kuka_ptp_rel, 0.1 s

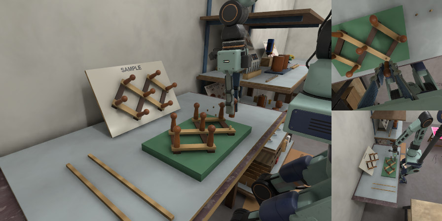R joints -82 14 -61 142 21 39 2, 262 113 856, -10 -2 -99, 1 -100 2, 19. Torso joints 291. Base. Camera 25 705 1073, 63 -69 -36, -74 -67 0

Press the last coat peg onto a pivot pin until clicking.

PTP_REL {A1 1.47, A2 1.06, A3 1.41, A4 0.29, A5 1.78, A6 -0.89, A7 -1.72}
GRIP(0.1)
